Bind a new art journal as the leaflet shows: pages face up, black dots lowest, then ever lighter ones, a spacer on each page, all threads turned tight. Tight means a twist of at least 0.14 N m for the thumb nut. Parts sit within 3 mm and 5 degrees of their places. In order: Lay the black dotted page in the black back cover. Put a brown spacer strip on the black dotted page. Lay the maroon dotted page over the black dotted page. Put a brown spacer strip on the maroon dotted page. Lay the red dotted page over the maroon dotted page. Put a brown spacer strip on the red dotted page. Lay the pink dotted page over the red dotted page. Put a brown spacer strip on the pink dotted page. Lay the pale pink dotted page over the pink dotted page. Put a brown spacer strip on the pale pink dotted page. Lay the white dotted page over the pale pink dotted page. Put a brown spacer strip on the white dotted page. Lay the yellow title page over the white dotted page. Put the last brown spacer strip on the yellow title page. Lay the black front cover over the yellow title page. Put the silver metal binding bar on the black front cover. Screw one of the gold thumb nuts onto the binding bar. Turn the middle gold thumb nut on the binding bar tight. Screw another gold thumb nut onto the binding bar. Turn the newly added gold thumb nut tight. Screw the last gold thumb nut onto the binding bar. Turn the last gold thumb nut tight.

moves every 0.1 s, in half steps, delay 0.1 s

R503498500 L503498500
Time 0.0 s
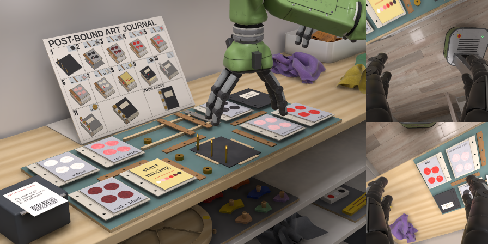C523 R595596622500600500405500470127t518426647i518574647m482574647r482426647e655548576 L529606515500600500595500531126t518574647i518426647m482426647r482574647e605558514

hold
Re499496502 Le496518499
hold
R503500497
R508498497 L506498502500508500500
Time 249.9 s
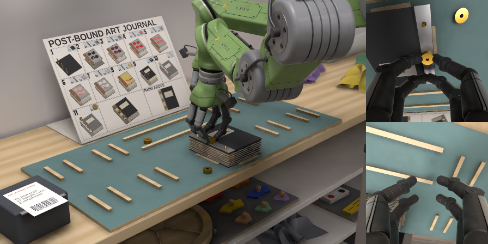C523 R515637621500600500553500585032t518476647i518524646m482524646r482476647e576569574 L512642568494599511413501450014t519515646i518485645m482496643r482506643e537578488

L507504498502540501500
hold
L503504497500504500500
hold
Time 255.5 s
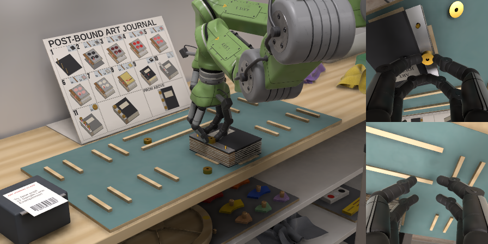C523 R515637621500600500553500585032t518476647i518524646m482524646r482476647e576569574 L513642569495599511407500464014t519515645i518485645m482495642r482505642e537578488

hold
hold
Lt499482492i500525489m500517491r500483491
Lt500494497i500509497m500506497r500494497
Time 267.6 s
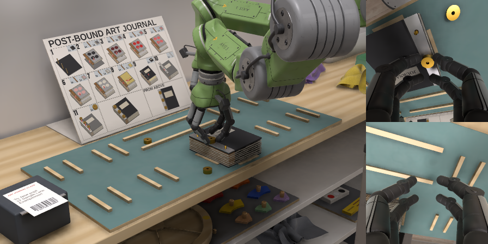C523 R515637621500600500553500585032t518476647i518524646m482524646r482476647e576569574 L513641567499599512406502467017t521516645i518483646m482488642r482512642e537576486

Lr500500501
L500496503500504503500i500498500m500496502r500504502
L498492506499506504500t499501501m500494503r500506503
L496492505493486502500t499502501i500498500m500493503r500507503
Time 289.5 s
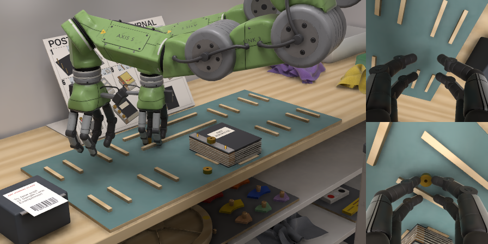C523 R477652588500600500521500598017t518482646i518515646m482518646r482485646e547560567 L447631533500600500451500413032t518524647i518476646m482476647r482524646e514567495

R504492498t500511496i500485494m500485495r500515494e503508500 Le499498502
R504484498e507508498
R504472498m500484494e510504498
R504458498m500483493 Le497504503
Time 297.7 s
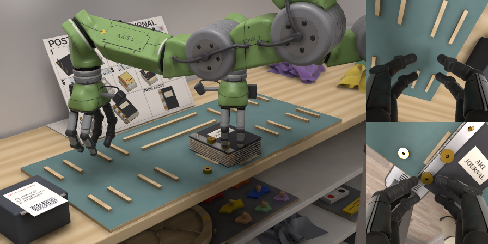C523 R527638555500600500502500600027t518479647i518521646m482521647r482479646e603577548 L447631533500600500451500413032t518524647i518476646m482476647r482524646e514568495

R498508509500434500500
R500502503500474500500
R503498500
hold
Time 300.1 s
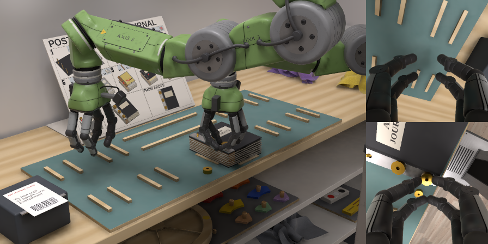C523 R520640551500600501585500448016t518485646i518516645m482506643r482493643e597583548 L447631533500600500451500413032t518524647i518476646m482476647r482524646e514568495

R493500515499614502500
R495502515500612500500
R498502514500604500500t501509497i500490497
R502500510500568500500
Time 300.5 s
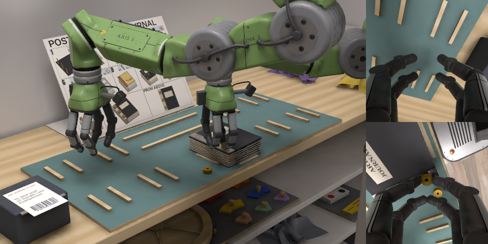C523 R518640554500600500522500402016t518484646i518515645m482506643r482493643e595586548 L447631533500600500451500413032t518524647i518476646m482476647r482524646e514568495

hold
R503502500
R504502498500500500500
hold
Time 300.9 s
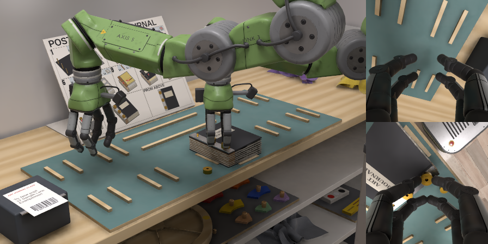C523 R518640555500600500501500400016t519484646i518515645m482506643r482493643e594586548 L447631533500600500451500413032t518524647i518476646m482476647r482524646e514568495

Rt500507497i500493497r500502499
R503500500t500503499i500498499m500499500r500501500
R504498498499492502500t500499500i500501500m500501500r500499500
R504494493499456502500t500499500i500501500r500498500
R506492487500414500500t500498500i500502500m500502500r500498500
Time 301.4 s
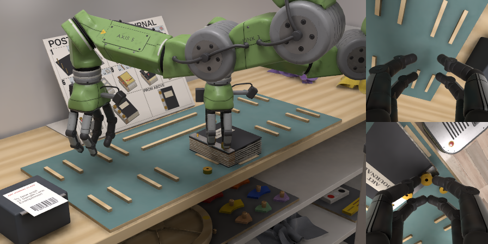C523 R518640555500600500506500400018t518483647i518516645m482507643r482492643e594586548 L447631533500600500451500413032t518524647i518476646m482476647r482524646e514568495

R509490484500392500500t500498500i500502500m500503500r500497500
R511492484500388500500t500497500i500504501m500505501r500495501
R513492488500388500500i500503501m500509502r500492502
R516496490500388500500t500498500m500510503r500491503
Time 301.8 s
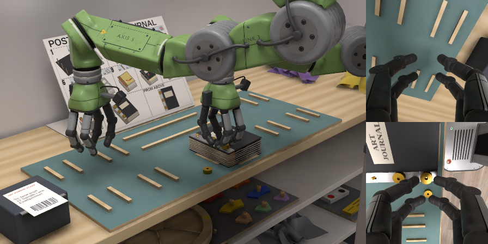C523 R519639552500600500572500431024t518480647i518519646m482511644r482488643e596584548 L447631533500600500451500413032t518524647i518476646m482476647r482524646e514568495

R519498493500388500500m500508502r500492502
R520500496500388500500i500501501m500505502r500495502
R518500500500388500500i500501500m500503501r500497501
R519500503500388500500i500501500
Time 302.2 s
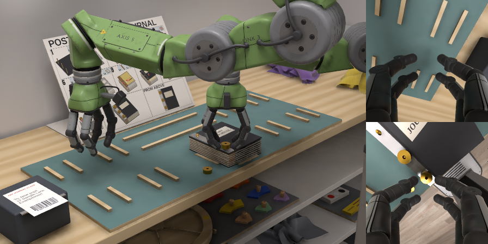C523 R523638550500600500600500504027t518479647i518521647m482520646r482480646e599582547 L447631533500600500451500413032t518524647i518476646m482476647r482524646e514568495

R518500507500388500500
R518500510500388500500m500501500
R515498513500388500500
R511498515500388500500
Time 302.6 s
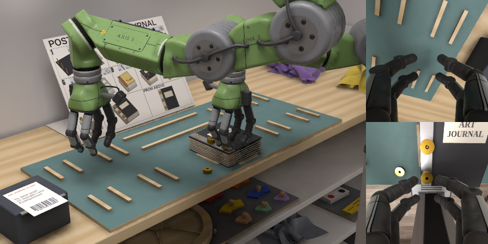C523 R526638552500600500566500575027t518479647i518521647m482521647r482479646e602580547 L447631533500600500451500413032t518524647i518476646m482476647r482524646e514568495

R508498515500388500500
R504500517500388500500
R501506517500388500500
R500510516500396500500
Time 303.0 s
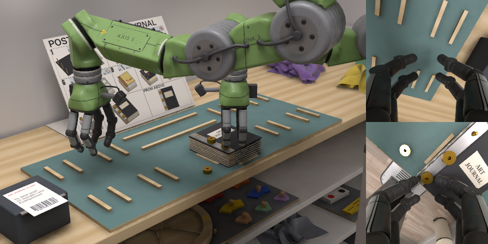C523 R527638556500600500492500600027t518479647i518521647m482521647r482479646e604577548 L447631533500600500451500413032t518524647i518476646m482476647r482524646e514568495

R499508510500432500500
hold
hold
hold
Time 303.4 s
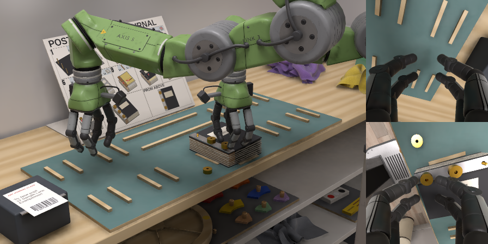C523 R526640557500600500454500589027t518479647i518521647m482521647r482479646e603576548 L447631533500600500451500413032t518524647i518476646m482476647r482524646e514568495

hold
hold
R501498498
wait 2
R501500498
hold
Rt500503500i500497500m500497500r500502500
R502500501t500505500i500495500m500495500r500505500
R502502501t500505500m500495500
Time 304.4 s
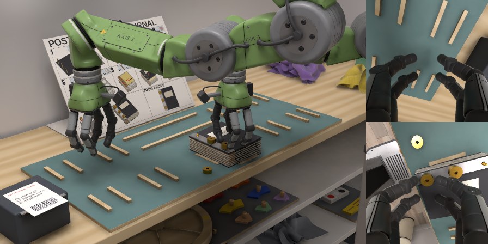C523 R526640557500600500454500589025t518480647i518520647m482520647r482480646e603576548 L447631533500600500451500413032t518524647i518476646m482476647r482524646e514568495

Rt500505500i500495500m500495500r500505500
R501502498500506500500t500502499i500497499m500497499r500502499
R504502493500544500500t500505497i500493497m500493497r500506497
R506502487500584500500t500509496i500488495m500489495r500510495
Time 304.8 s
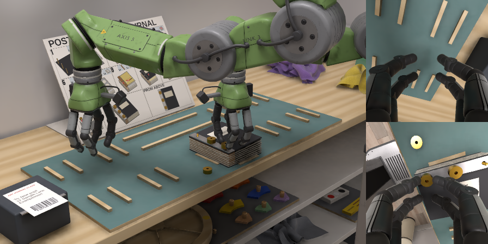C523 R526640557500600500458500591018t518483647i518517647m482515646r482485646e603576548 L447631533500600500451500413032t518524647i518476646m482476647r482524646e514568495

R506502484500606500500
R504500483500612500500i500488496r500507498
R500500482500614500500
R497502482500612500500
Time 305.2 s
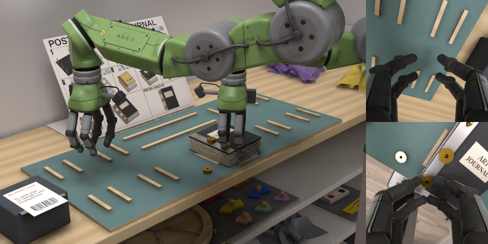C523 R526640554500600500532500595016t518485646i518516646m482507642r482493642e603579548 L447631533500600500451500413032t518524647i518476646m482476647r482524646e514568495

R495502485500612500500
R490500487499612502500
R489502488499612502500
R487502491498612499500
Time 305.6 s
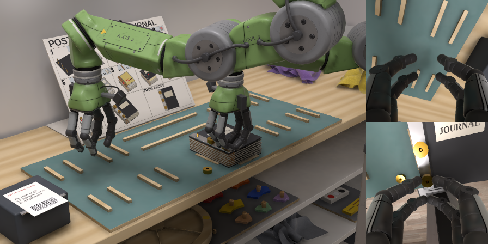C523 R524640552499600500590500543016t519485646i518516646m482507643r482493643e601582547 L447631533500600500451500413032t518524647i518476646m482476647r482524646e514568495

R484500494498612499500
R484500497500612500500
R484500500499612502500
R486500504499612502500
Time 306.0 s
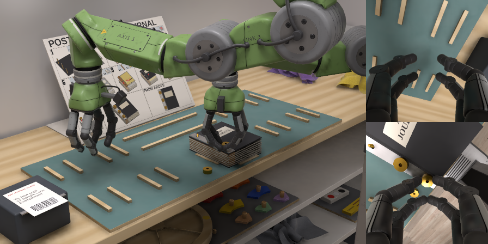C523 R521641551500600501594500465016t519485646i518517646m482507643r482493643e598584548 L447631533500600500451500413032t518524647i518476646m482476647r482524646e514568495

R486500507499612502500
R488502511500612500500i500487495
R491502513500612500500
R495500515499604502500
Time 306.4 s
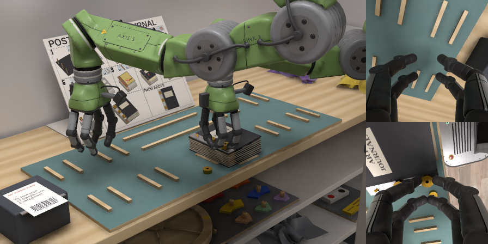C523 R518641553500600500540500408016t519485646i518516646m482507643r482493643e595586548 L447631533500600500451500413032t518524647i518476646m482476647r482524646e514568495

R497500510499568502500
hold
hold
hold
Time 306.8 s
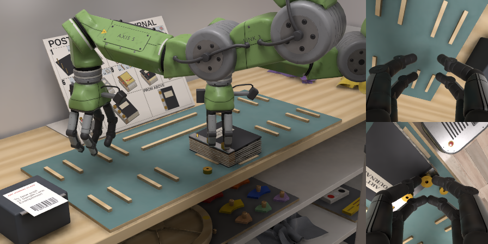C523 R518641555500600500501500400016t519484646i518516646m482507643r482493643e594587548 L447631533500600500451500413032t518524647i518476646m482476647r482524646e514568495

Rt500504499i500494498m500499500r500501500
R497496497502492501500t500501500i500499500m500499500r500501500
R498492493502456501500t500499500i500501500m500501500r500499500
R500490487499414502500t500499500i500502500m500502500r500498500
R504490483499392502500t500498500i500502500m500503500r500497500
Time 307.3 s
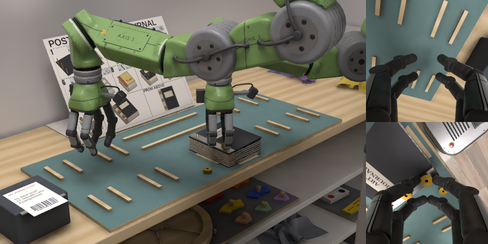C523 R518640555500600500512500401019t519483647i518517646m482507643r482493643e594587548 L447631533500600500451500413032t518524647i518476646m482476647r482524646e514568495

R511492484500388500500t500496500i500504500m500506501r500494501
R515492486500388500500m500509502r500491502
R518496492500386500500m500509502r500490502
R518500494500388500500m500508502r500492502
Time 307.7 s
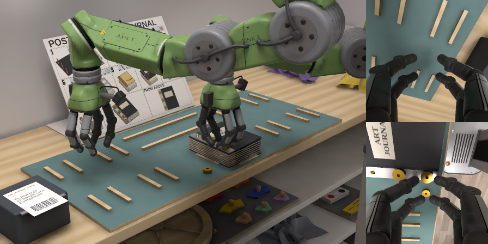C523 R519639551500600500579500439025t519480646i518520646m482513644r482487644e596585548 L447631533500600500451500413032t518524647i518476646m482476647r482524646e514568495

R520500496500388500500m500505502r500495502
R520500498500388500500
R519498503499388502500i500501501m500502501r500498501
R518498507500388500500
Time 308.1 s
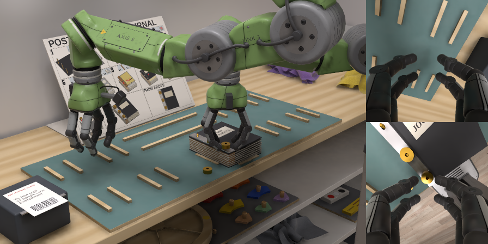C523 R523639550500600500599500515026t519479646i518521646m482520646r482479646e599583547 L447631533500600500451500413032t518524647i518476646m482476647r482524646e514568495

R518500510500388500500
R515500513500388500500
R511500515500388500500
R507500516500388500500
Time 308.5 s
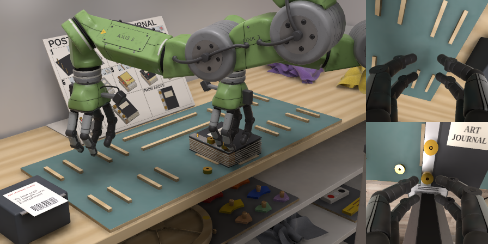C523 R526639552500600500558500581027t519479646i518522647m482521647r482479647e602580548 L447631533500600500451500413032t518524647i518476646m482476647r482524646e514568495

R507500516500388500500
R501504517499388502500
R498510514500396500500
R498506509502432501500
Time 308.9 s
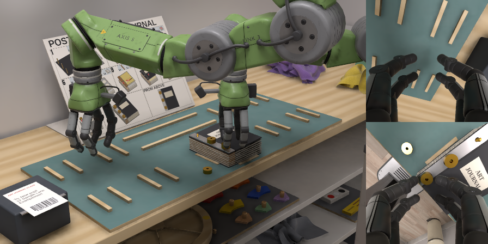C523 R527639556500600500482500598027t519479646i518522647m482521647r482479647e603578548 L447631533500600500451500413032t518524647i518476646m482476647r482524646e514568495

hold
hold
hold
R503502500t500502501i500496500m500497500r500503500
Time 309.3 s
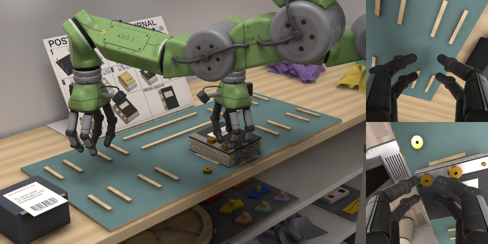C523 R526640557500600500454500589027t519479646i518522647m482521647r482479647e603577548 L447631533500600500451500413032t518524647i518476646m482476647r482524646e514568495

Rt500504501i500494500m500495500r500505500
R502502501t500504500r500505500
R503502500500506500500t500505500i500495500m500495500r500505500
R504502493500544500500t500504499i500495499m500496499r500504499
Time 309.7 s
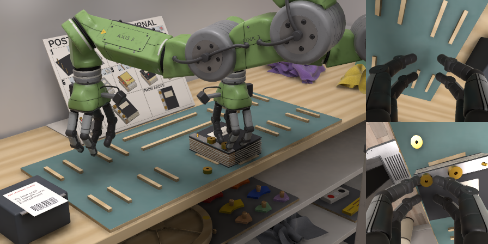C523 R526641557500600500454500589019t519482647i518517647m482517647r482483647e603577548 L447631533500600500451500413032t518524647i518476646m482476647r482524646e514568495

R506500487500586500500t500507497i500491496m500492497r500508497
R504500483500608500500t500510496i500486494m500489495r500512495
R502500483500612500500r500510496
R497500482499612502500t500510496i500486494m500493497r500507497
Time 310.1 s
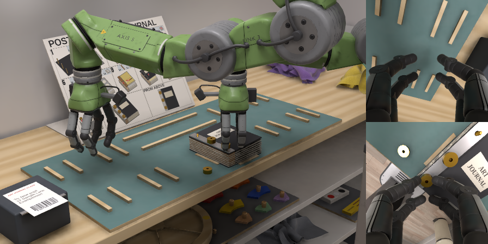C523 R526641555500600500512500599016t519484646i518516646m482508643r482492643e603579548 L447631533500600500451500413032t518524647i518476646m482476647r482524646e514568495

R496498483499612502500i500486495m500496499
R492498485500612500500r500503499
R488500487500612500500
R487498491500612500500e484506500
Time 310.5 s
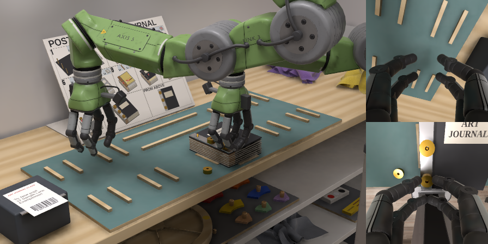C523 R525641552500600500580500560016t519485646i518516647m482507643r482493643e602582548 L447631533500600500451500413032t518524647i518476646m482476647r482524646e514568495

R485498493500612500500e483502501
R484500497500612500500
R484498500499612502500
R485498503499612502500
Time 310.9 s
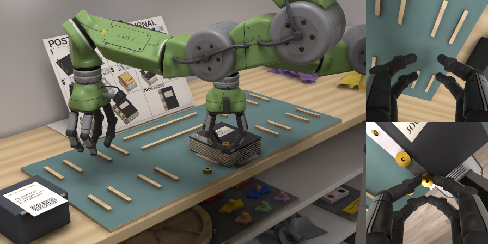C523 R521641551500600500599500484016t519485646i518516647m482506643r482493643e599583547 L447631533500600500451500413032t518524647i518476646m482476647r482524646e514568495

R485500505500612500500
R487498510500612500500
R490498512500612500500
R493500515502612501500
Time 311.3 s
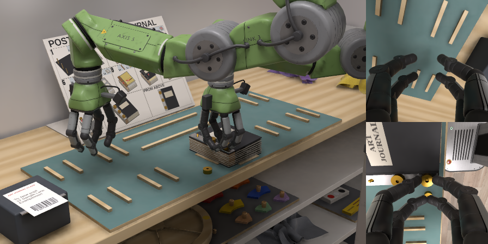C523 R519641553500600500557499418016t519485646i518516647m482506643r482493643e595586548 L447631533500600500451500413032t518524647i518476646m482476647r482524646e514568495

R495498515502604501500
R497498510500568500500
hold
hold
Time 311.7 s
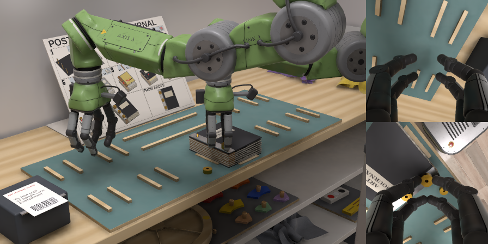C523 R518641555501600500501500400016t519484646i518516647m482506643r482493643e594587548 L447631533500600500451500413032t518524647i518476646m482476647r482524646e514568495

hold
Rt500505498i500492497m500498499r500502499
R498496499500492503500t500501500i500499500m500499500r500501500
R501490493500456503500t500499500i500501500m500501500r500499500
R502486486502414501500t500498500i500502500m500502500r500498500
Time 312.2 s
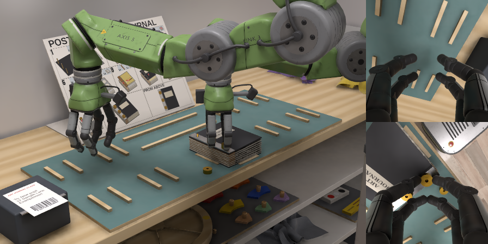C523 R518641555500600500505500400018t519483647i518517647m482507643r482493643e594587549 L447631533500600500451500413032t518524647i518476646m482476647r482524646e514568495

R507488482500392500500t500498500i500502500m500503500r500497500
R512492486500388500500t500497500i500503500m500504500r500496500
R516496487500388500500t500497500i500504500m500509502r500491502
R518498489500388500500t499497500m500510503r500490503
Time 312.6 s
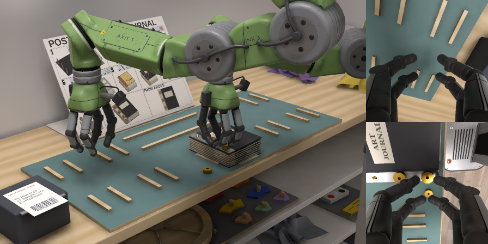C523 R519639552500600500572500431023t519481647i518519647m482510643r482490643e595585548 L447631533500600500451500413032t518524647i518476646m482476647r482524646e514568495

R519498493500388500500m500509503r500491503
R520500498500388500500m500506502
R520500501500388500500
R519498503500388500500r500498500
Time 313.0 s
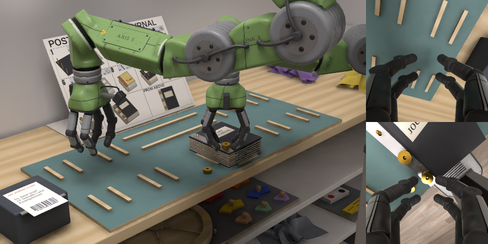C523 R522639551500600500600500504028t518479647i518522647m482520646r482480647e599583547 L447631533500600500451500413032t518524647i518476646m482476647r482524646e514568495

R518498507500388500500m500501500
R516500509500388500500
R514500512500388500500
R512500513500388500500
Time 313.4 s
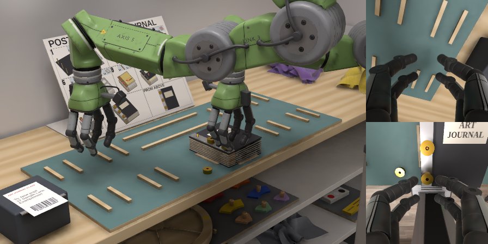C523 R525639552500600500566500575028t518478647i518522647m482521647r482479647e602581548 L447631533500600500451500413032t518524647i518476646m482476647r482524646e514568495

R507498516499388502500e507478501 Le500502500
R506500518500388500500
R501504517500388500500
R498510514500394500500
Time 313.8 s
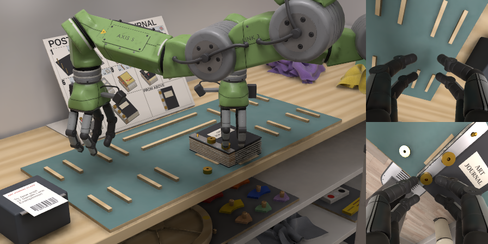C523 R527639556500600500493500600028t518478647i518522647m482521647r482478647e603577548 L447631533500600500451500413032t518524647i518476646m482476647r482524646e514568495

R499506510499432502500
R502502504502474501500
R503500500502496501500
hold
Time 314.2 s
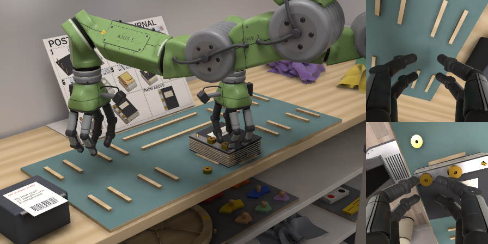C523 R526640557500600500454500589028t518478647i518522647m482521647r482478647e603576548 L447631533500600500451500413032t518524647i518476646m482476647r482524646e514568495

Rt500503500i500496500m500497500r500503500
Rt500505500i500494500m500495500r500505500
R501500498m500495500
R501502498t500505500i500495500m500495500r500505500
